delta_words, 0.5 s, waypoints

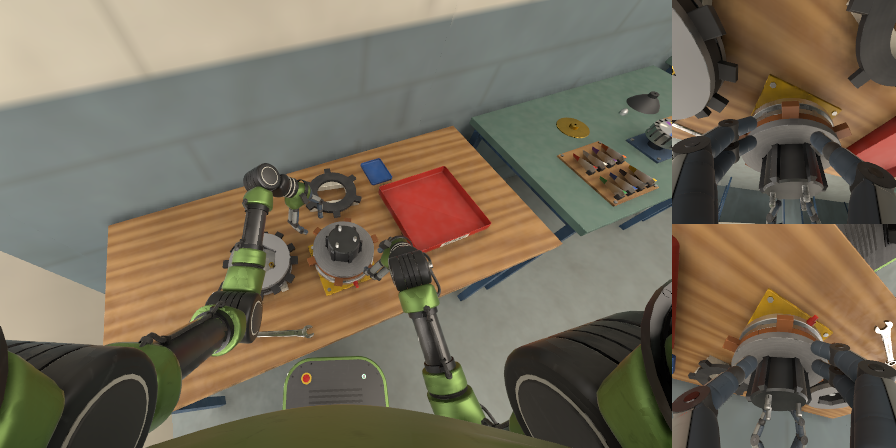R 118 744 327, -32 92 23, -48 5 -87, 58, tips 0 -38 145, 12 37 146, -12 38 146. L -81 760 471, 29 93 -23, 71 -5 70, 58, tips 0 38 145, 12 -37 147, -12 -37 147. Base. Camera 1718, 0 85 52, 100 0 0

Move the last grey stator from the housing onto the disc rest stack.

R left 1 down 62 away 1 cw 1 open 1t500501500i500500500m500501500 L right 12 down 48 away 3 cw 1 tipright 1 open 1t500500500i500500500m500500500 B500500500
